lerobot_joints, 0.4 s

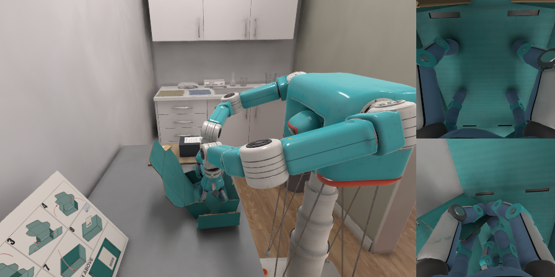R joints 69 26 -74 86 63 -80 -57, 490 -63 846, 19 1 -98, -64 76 -11, 1, tips 0 -6 123, 8 0 122, 0 8 124, -7 0 123. L joints 77 26 -89 83 -98 71 122, 451 65 815, 0 -1 -100, 66 75 -1, 85, tips 0 49 123, 49 0 123, 0 -49 123, -50 0 123. Torso joints 461. Base. Camera 477 745 1374, -2 -92 -40, -100 2 -1
{"right_j1.pos": 69.5, "right_j2.pos": 26.2, "right_j3.pos": -73.6, "right_j4.pos": 85.8, "right_j5.pos": 62.5, "right_j6.pos": -80.2, "right_j7.pos": -57.0, "right_grip.pos": 1, "right_thumb_x.pos": 0.0, "right_thumb_y.pos": -6.5, "right_thumb_z.pos": 122.7, "right_index_x.pos": 8.2, "right_index_y.pos": 0.0, "right_index_z.pos": 122.3, "right_middle_x.pos": 0.0, "right_middle_y.pos": 7.6, "right_middle_z.pos": 123.8, "right_ring_x.pos": -7.4, "right_ring_y.pos": 0.0, "right_ring_z.pos": 122.9, "left_j1.pos": 77.0, "left_j2.pos": 26.0, "left_j3.pos": -88.8, "left_j4.pos": 82.7, "left_j5.pos": -98.5, "left_j6.pos": 70.6, "left_j7.pos": 122.1, "left_grip.pos": 67, "left_thumb_x.pos": 0.0, "left_thumb_y.pos": 49.3, "left_thumb_z.pos": 123.2, "left_index_x.pos": 49.1, "left_index_y.pos": 0.0, "left_index_z.pos": 123.0, "left_middle_x.pos": 0.0, "left_middle_y.pos": -48.9, "left_middle_z.pos": 123.3, "left_ring_x.pos": -50.5, "left_ring_y.pos": 0.0, "left_ring_z.pos": 123.2, "t1.pos": 461.4, "forward.pos": 0.0, "left.pos": 0.0, "turn_left.pos": 0.0}

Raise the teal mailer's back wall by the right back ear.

{"right_j1.pos": 68.0, "right_j2.pos": 21.7, "right_j3.pos": -71.1, "right_j4.pos": 79.4, "right_j5.pos": 64.5, "right_j6.pos": -82.6, "right_j7.pos": -44.6, "right_grip.pos": 0, "right_thumb_x.pos": 0.0, "right_thumb_y.pos": 9.4, "right_thumb_z.pos": 112.8, "right_index_x.pos": -12.7, "right_index_y.pos": 0.0, "right_index_z.pos": 107.5, "right_middle_x.pos": -1.0, "right_middle_y.pos": -17.5, "right_middle_z.pos": 105.8, "right_ring_x.pos": 16.5, "right_ring_y.pos": 0.0, "right_ring_z.pos": 106.1, "left_j1.pos": 76.1, "left_j2.pos": 25.2, "left_j3.pos": -89.6, "left_j4.pos": 81.5, "left_j5.pos": -99.3, "left_j6.pos": 69.7, "left_j7.pos": 121.6, "left_grip.pos": 68, "left_thumb_x.pos": 0.0, "left_thumb_y.pos": 49.7, "left_thumb_z.pos": 123.2, "left_index_x.pos": 36.7, "left_index_y.pos": 0.0, "left_index_z.pos": 123.8, "left_middle_x.pos": 0.0, "left_middle_y.pos": -49.4, "left_middle_z.pos": 123.6, "left_ring_x.pos": -48.0, "left_ring_y.pos": 0.0, "left_ring_z.pos": 124.2, "t1.pos": 460.6, "forward.pos": 0.0, "left.pos": 0.0, "turn_left.pos": 0.0}
